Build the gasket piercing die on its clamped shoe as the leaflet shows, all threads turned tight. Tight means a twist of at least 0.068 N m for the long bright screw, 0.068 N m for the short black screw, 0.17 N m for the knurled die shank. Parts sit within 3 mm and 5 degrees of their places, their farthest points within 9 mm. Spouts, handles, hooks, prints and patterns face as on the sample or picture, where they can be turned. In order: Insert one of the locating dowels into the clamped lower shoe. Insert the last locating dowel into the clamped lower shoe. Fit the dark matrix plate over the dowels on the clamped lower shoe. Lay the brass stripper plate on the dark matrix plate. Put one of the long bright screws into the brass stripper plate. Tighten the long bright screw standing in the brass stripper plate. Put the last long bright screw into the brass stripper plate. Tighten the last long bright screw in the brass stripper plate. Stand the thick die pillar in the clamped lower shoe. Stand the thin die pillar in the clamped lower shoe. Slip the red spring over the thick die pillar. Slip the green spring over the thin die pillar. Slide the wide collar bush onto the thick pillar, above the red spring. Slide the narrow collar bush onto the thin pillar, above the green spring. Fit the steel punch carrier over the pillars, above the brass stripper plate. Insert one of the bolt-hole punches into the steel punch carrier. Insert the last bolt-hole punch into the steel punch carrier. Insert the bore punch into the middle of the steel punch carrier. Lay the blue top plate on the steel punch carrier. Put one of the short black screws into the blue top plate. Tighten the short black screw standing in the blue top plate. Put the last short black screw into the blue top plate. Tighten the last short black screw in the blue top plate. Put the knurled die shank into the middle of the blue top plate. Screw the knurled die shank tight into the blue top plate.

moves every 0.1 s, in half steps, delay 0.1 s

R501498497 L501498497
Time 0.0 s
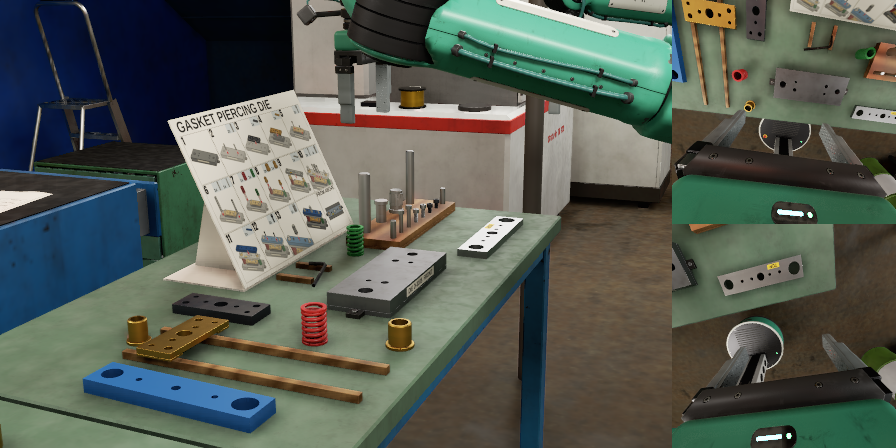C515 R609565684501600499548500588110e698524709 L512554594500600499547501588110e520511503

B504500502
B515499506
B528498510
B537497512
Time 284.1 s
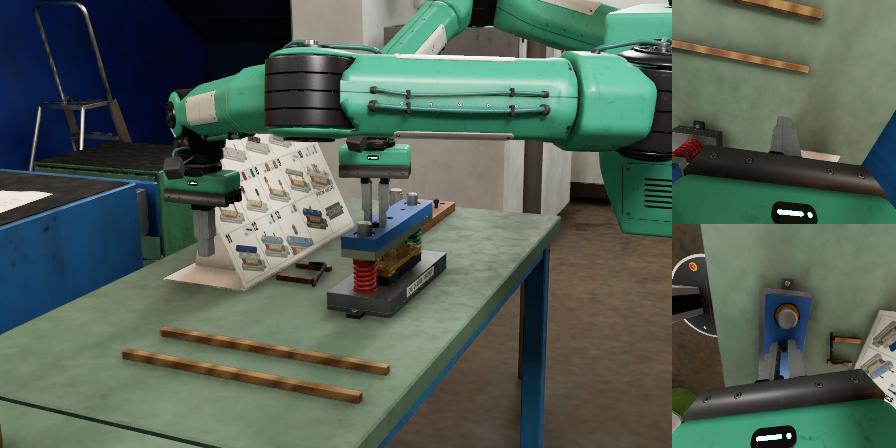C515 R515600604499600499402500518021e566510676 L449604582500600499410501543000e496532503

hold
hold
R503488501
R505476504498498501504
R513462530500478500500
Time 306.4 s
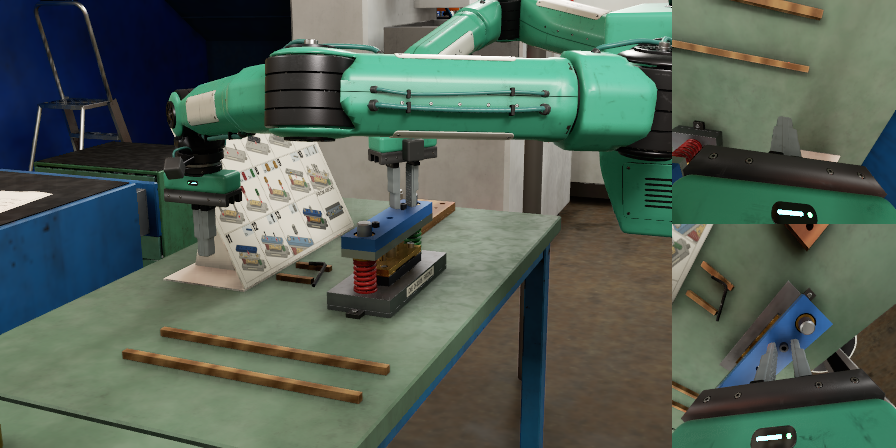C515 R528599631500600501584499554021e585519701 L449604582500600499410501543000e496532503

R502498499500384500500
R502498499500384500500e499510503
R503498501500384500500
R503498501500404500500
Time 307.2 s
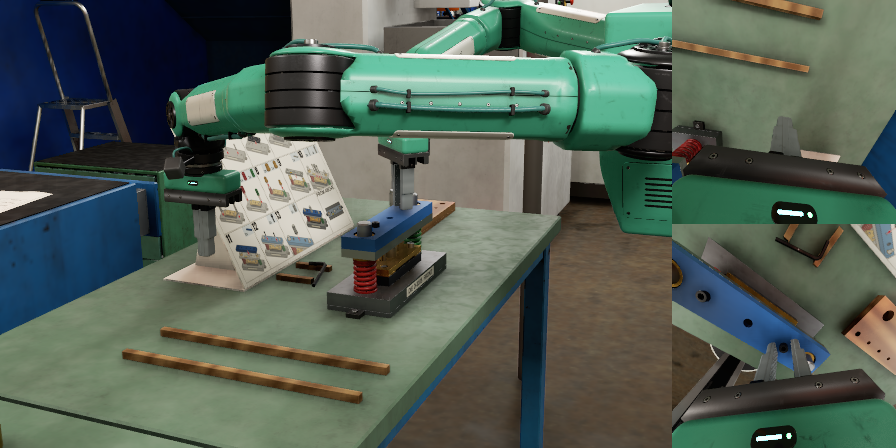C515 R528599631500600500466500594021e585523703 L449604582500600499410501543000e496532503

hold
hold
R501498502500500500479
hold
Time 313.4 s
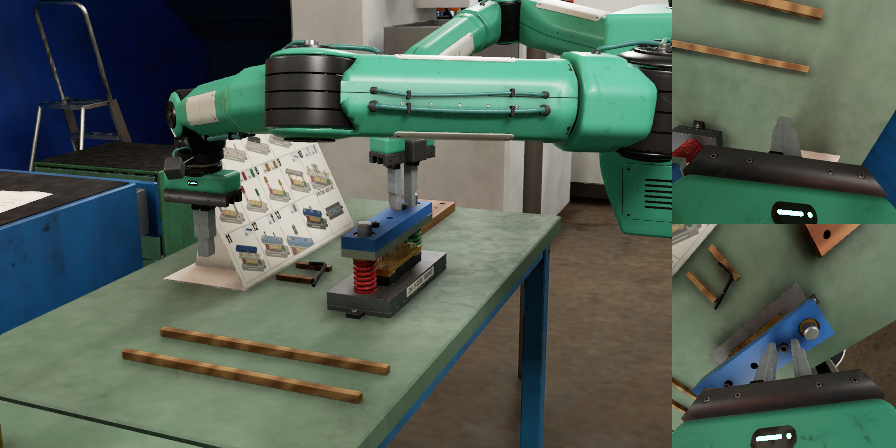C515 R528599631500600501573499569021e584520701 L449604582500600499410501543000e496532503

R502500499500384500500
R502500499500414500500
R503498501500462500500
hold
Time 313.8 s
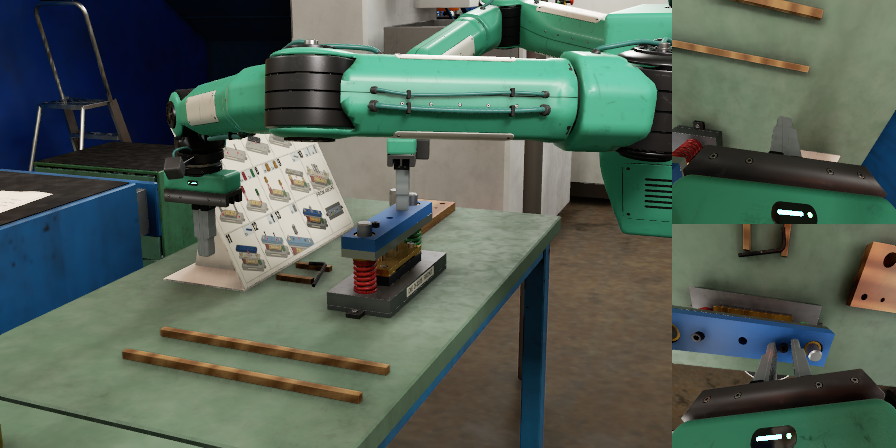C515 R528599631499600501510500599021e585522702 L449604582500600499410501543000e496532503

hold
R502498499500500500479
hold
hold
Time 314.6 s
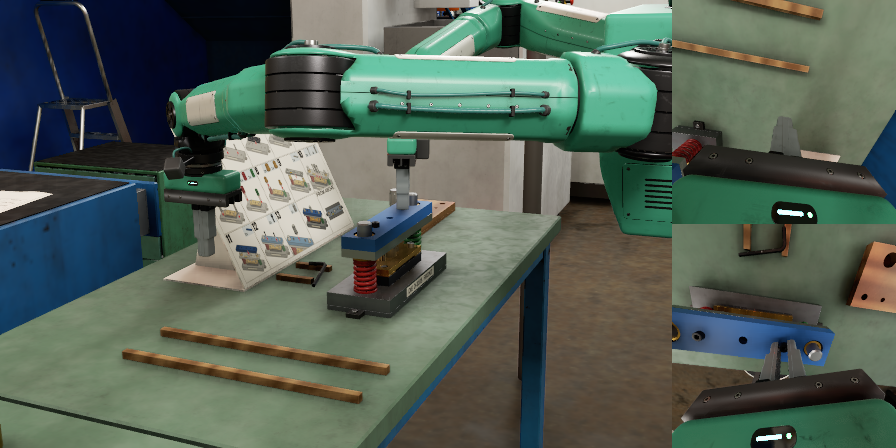C515 R528599631500600501519500598011e585522702 L449604582500600499410501543000e496532503

R503500501500612500500e496490493
R503500501500616500500
R503500501500616500500
R503500501500616500500e497490495
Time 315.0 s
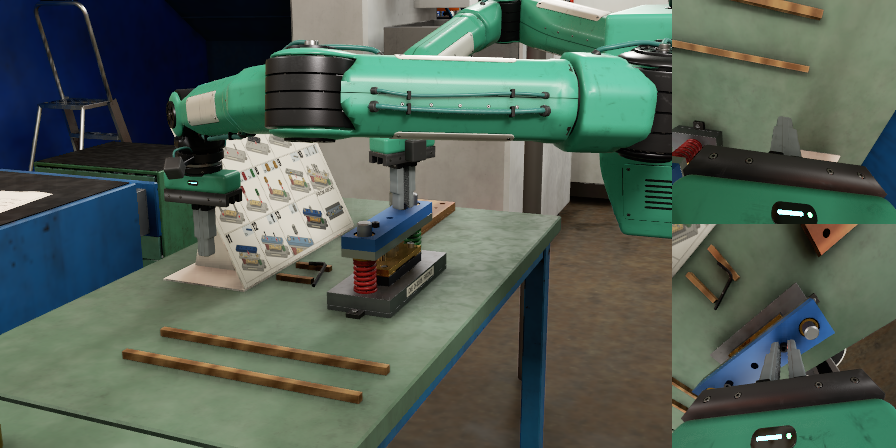C515 R528599631501600501586499550011e584519701 L449604582500600499410501544000e496532503

R503500501500618500500
R503500501500616500500
R504500499500616500500e498488494
R504500499500616500500
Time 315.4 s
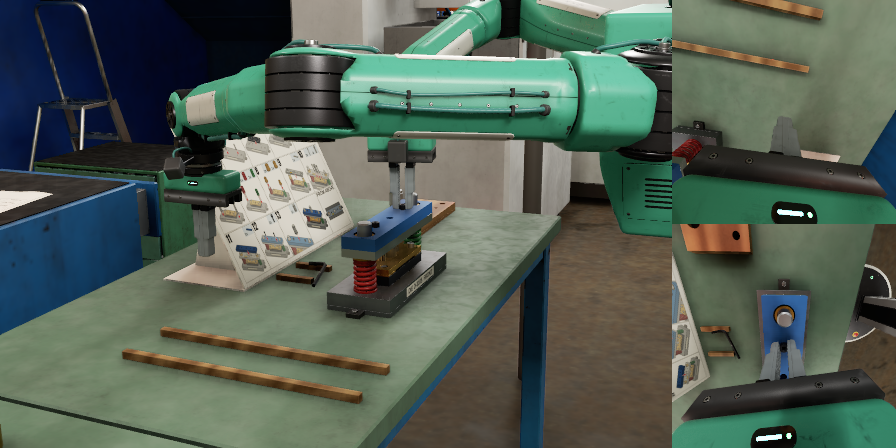C515 R528599631501600500593499464011e584517701 L449604582500600499410501543000e496532503

R504500499500616500500
R504500499500616500500e498486494
R504500499500616500500
R504500499500614500500
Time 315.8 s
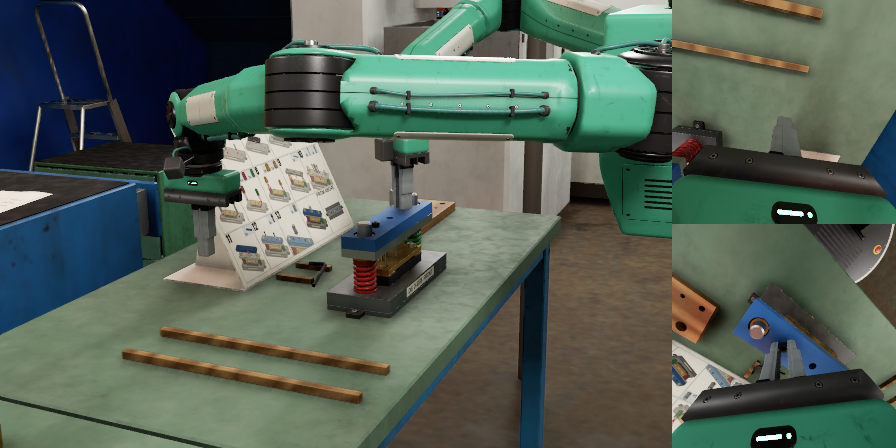C515 R528599631501600499530499405011e585513699 L449604582500600499410501543000e496532503

R504500499500616500500e496486491
R504500499500616500500
R504500499500616500500e497480488
R504500499499616498500
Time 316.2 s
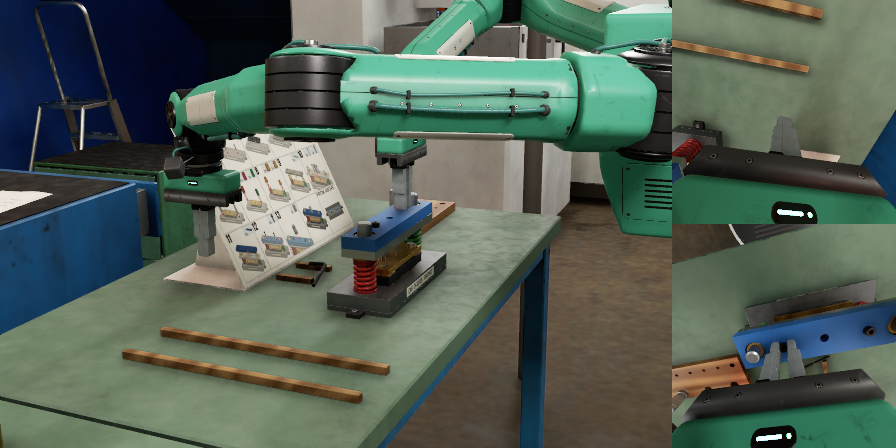C515 R528599631500600499444499417011e585509698 L449604582500600499410501543000e496532503

R504500499499614498500
R504500499500616500500
R504500499502616499500e494474480
R504500499502604499500
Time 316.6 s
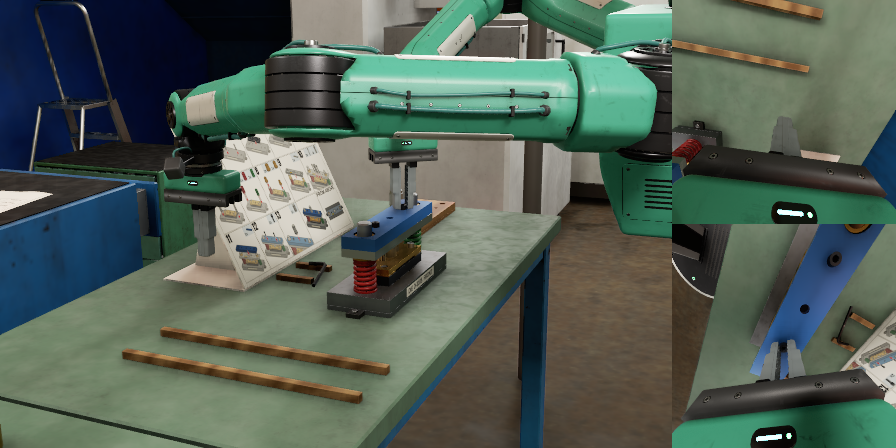C515 R528599631499600499400499492011e585504696 L449604582500600499410501543000e496532503

R504500499500560500500
R504500499499520498500
hold
hold
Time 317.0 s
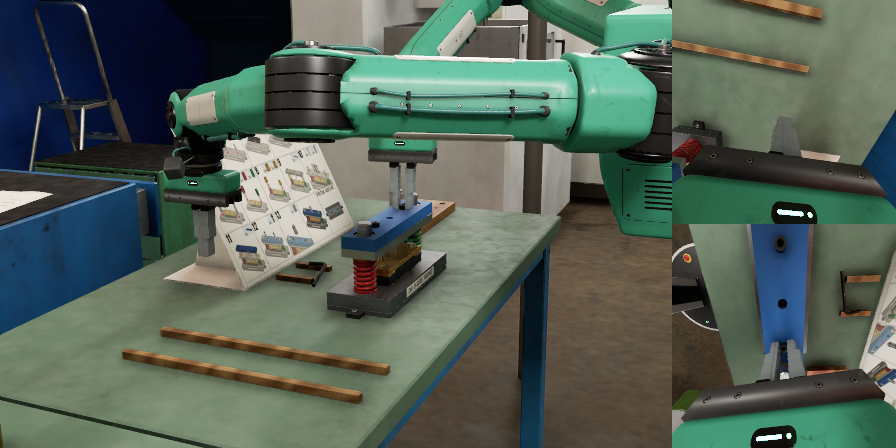C515 R528599631499600499405500530011e584500693 L449604582500600499410501544000e496532503

R504500499500498500510
hold
hold
hold
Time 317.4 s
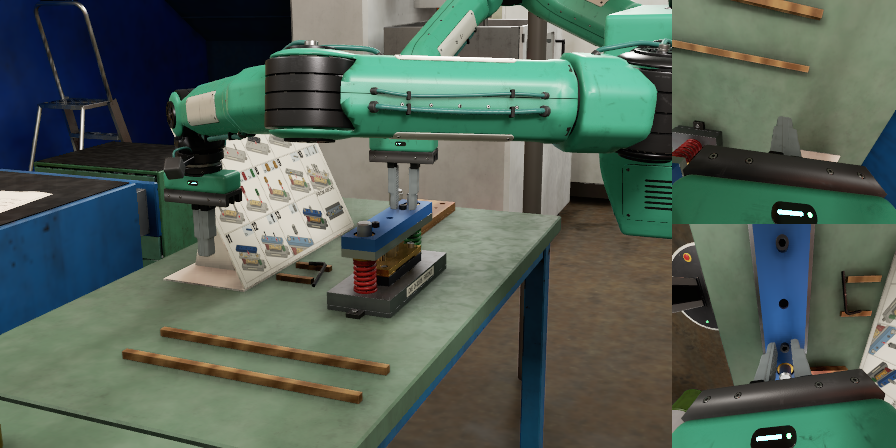C515 R528599631499600499404500529021e584501693 L449604582500600499410501543000e496532503

R500498500500488500500
R502498499500446500500
R503498501500404500500
R503498501500388500500e497528514
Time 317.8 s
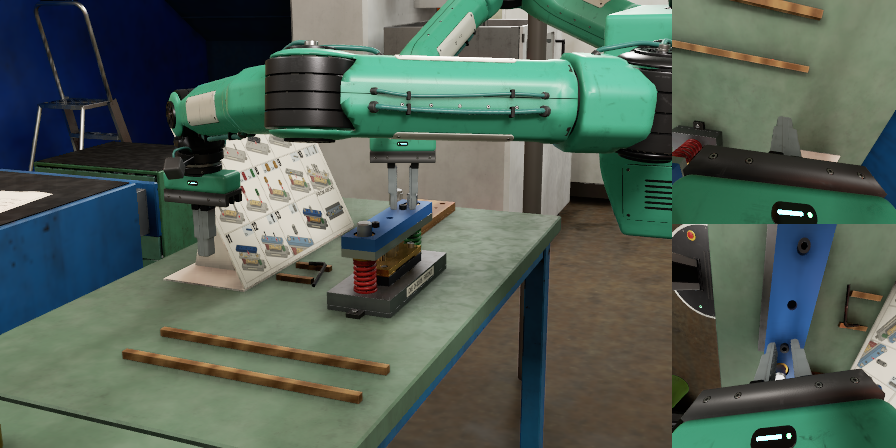C515 R528599631500600499400500501021e584502694 L449604582500600499410501543000e496532503

R503498501500384500500
R503498501499384498500
R503500501499384498500e498524508
R503498501500382500500
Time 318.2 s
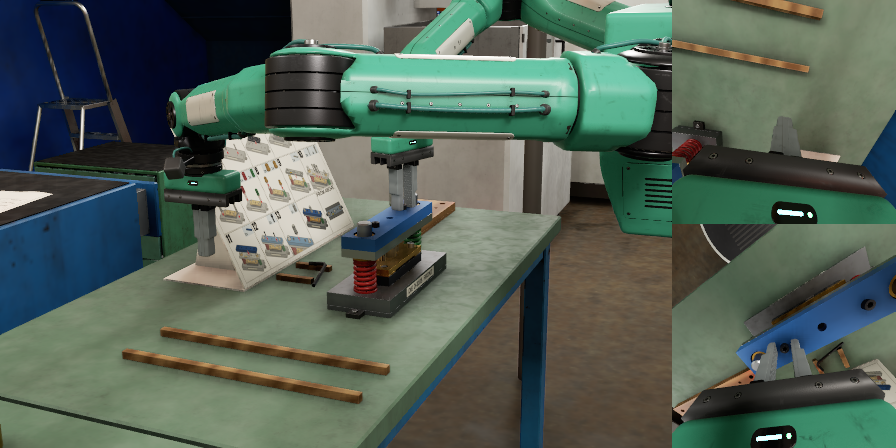C515 R528599631502600499436500423021e584508697 L449604582500600499410501543000e496532503

R502498499498384501500
R503498501498386501500
R501498502500384500500e495520503
R503500501500384500500
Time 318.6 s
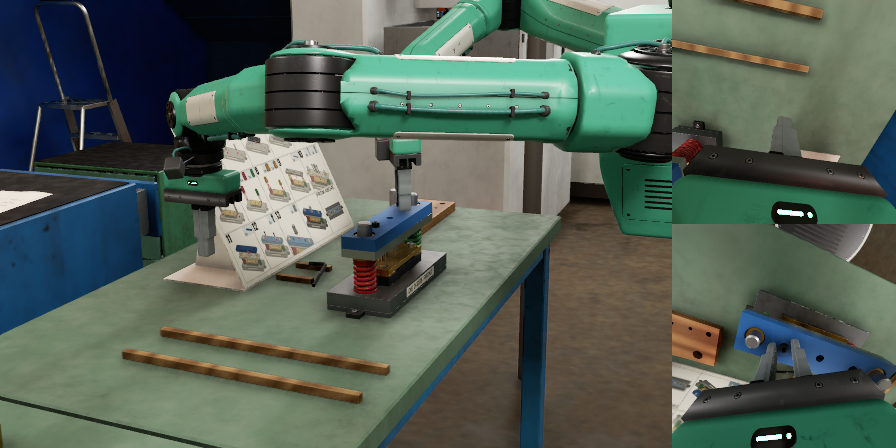C515 R528599631502600499520499402021e584513699 L449604582500600499410501543000e496532503

R502498499500384500500e497516502
R503498501500382500500
R503498501500384500500
R503498501499384498500e496516501
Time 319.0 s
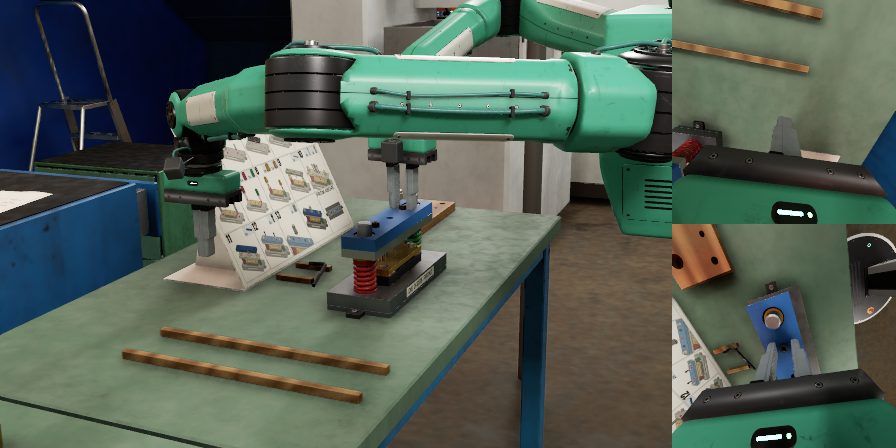C515 R528599631502600501589499454021e584516700 L449604582500600499410501543000e496532503

R502500499499384498500
R502500499500384500500e501510504
R501498502500384500500
R501496502500386500500
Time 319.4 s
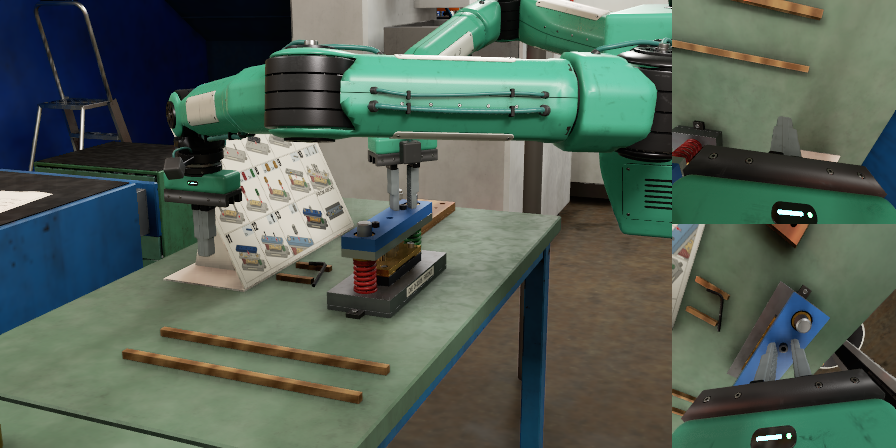C515 R528599631501600502591499541021e584519701 L449604582500600499410501543000e496532503

R503498501500394500500
R502500499500420500500e498508501
R502500499499454498500
R502498499500480500500
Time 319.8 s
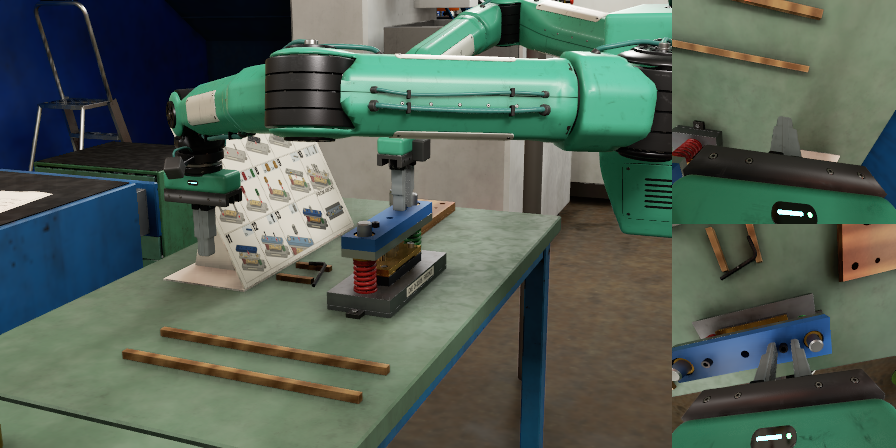C515 R528599632500600501544499590021e585521702 L449604582500600499410501544000e496532503

hold
R503498501500500500500
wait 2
R503498501500500500479
hold
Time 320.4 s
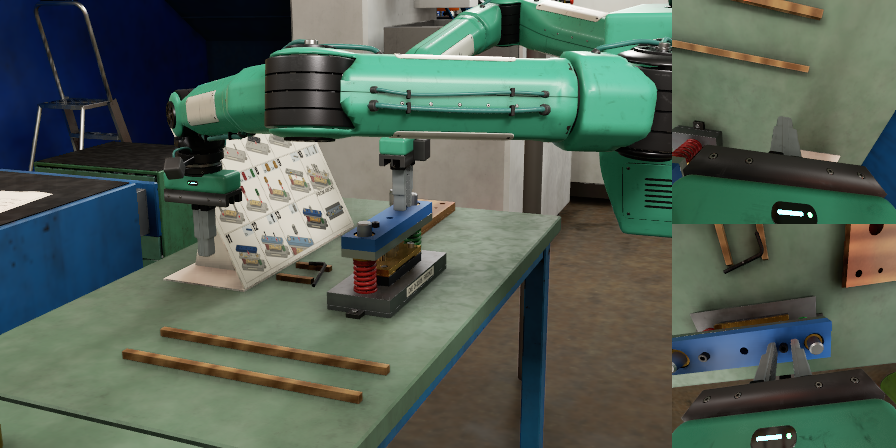C515 R528599631500600501539499592021e585521702 L449604582500600499410501543000e496532503

hold
hold
R503498501500512500500
R503498501500554500500
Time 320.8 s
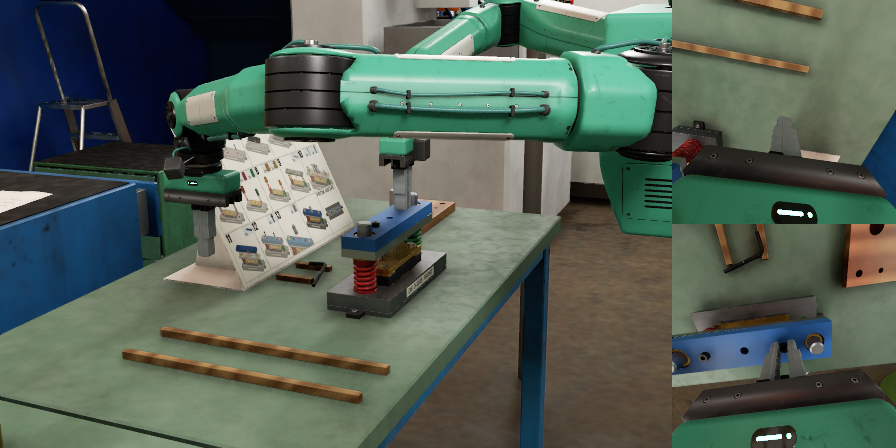C515 R528599631500600501539499592011e585521702 L449604582500600499410501543000e496532503

R503500501500596500500e497492495
R504500499500612500500
R504500499500616500500
R504500499500618500500e496492493
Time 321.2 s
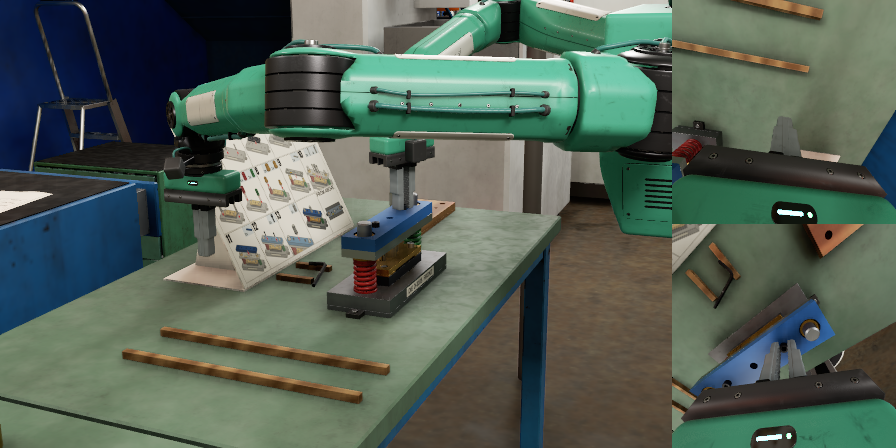C515 R528599631501600501585499553011e584519701 L449604582500600499410501544000e496532503

R504500499500616500500
R504500499500614500500
R504500499500616500500e498488494
R504500499500616500500
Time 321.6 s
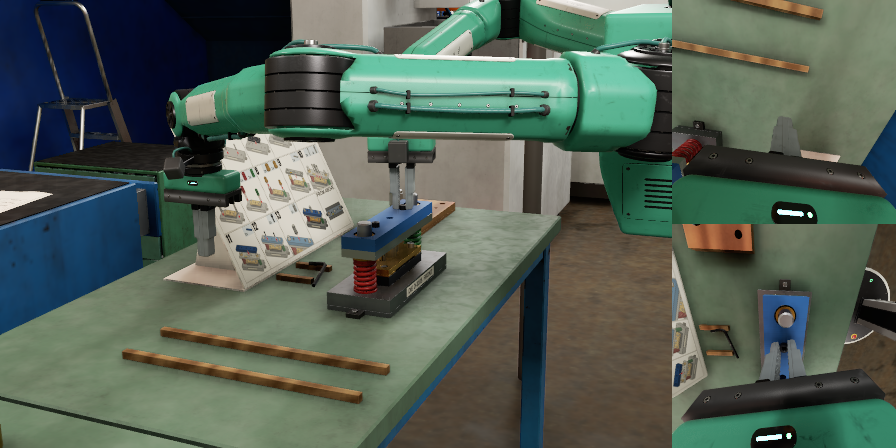C515 R528599631502600500594498466011e584517701 L449604582500600499410501543000e496532503

R504500499500616500500
R504500499500616500500e497486492
R504500499500616500500
R503500498500614500500
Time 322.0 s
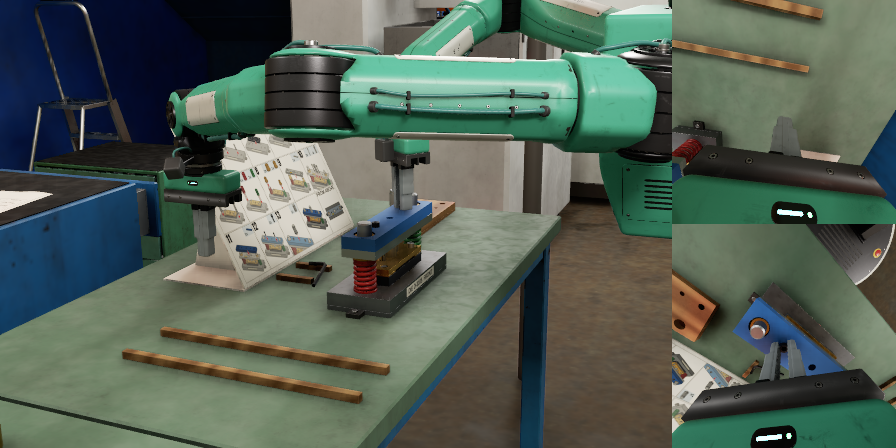C515 R528599631502600499532498405011e585513699 L449604582500600499410501543000e496532503

R503500498499616498500e497484492
R503500498499616498500
R502500499500616500500
R503500501500616500500
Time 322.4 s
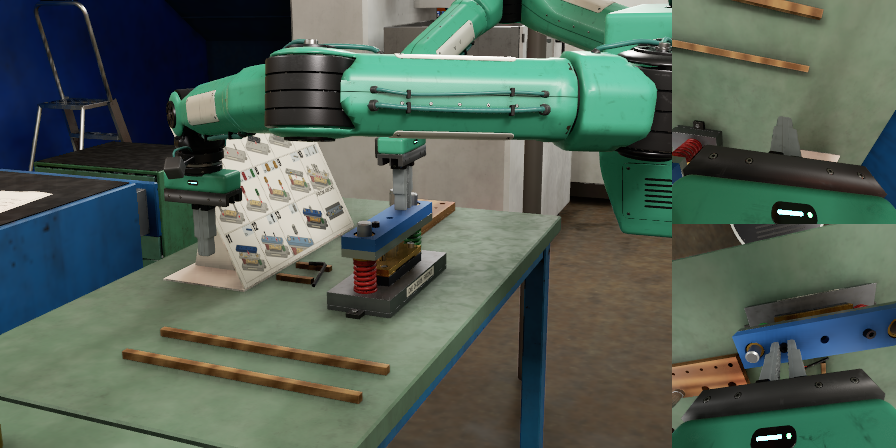C515 R528599631501600498447498415011e585509698 L449604582500600499410501544000e496532503

R503500501500616500500e497476485
R503500501500616500500
R503500501500604500500
R503500501500562500500
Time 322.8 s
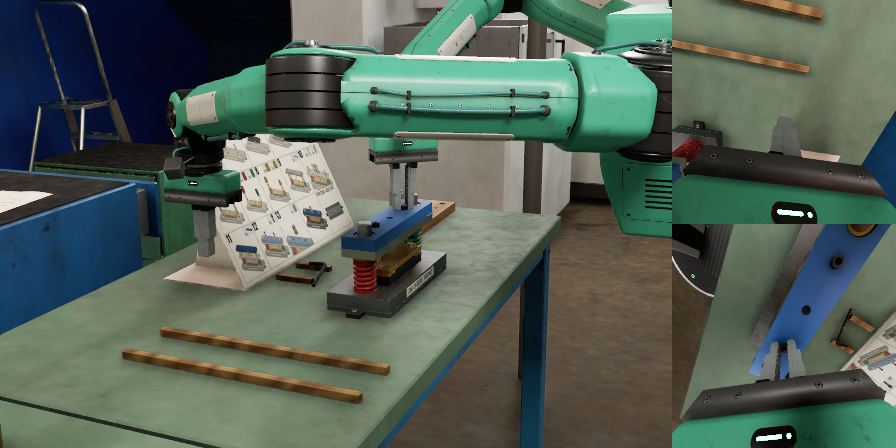C515 R528599631499600498401499488011e585504695 L449604582500600499410501543000e496532503

R503500501499524498500
R503500501500516500500
R503500501500518500500
R503500501500516500500
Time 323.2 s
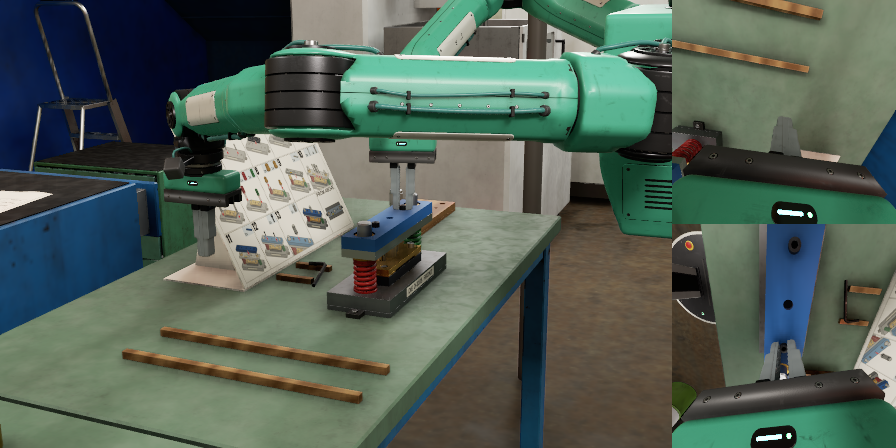C515 R528599631499600498402499520011e585502694 L449604582500600499410501543000e496532503

R503500501500512500500
hold
hold
R504500499500500500510
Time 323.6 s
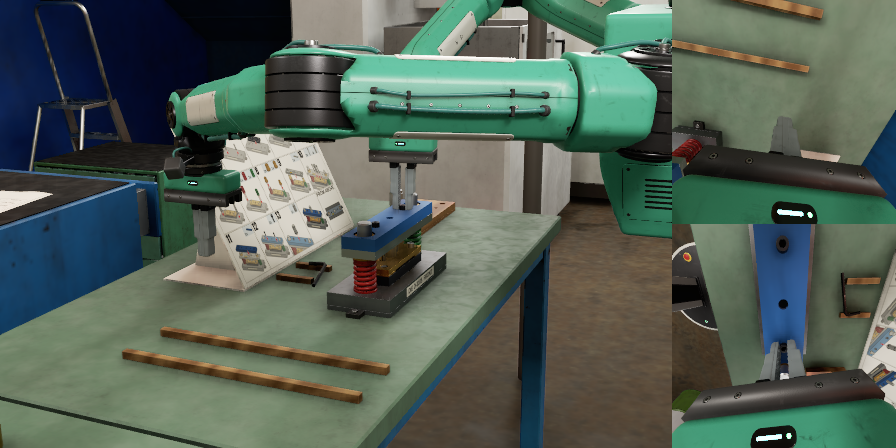C515 R528599631499600499404499528011e585501694 L449604582500600499410501544000e496532503

hold
hold
hold
R500494500
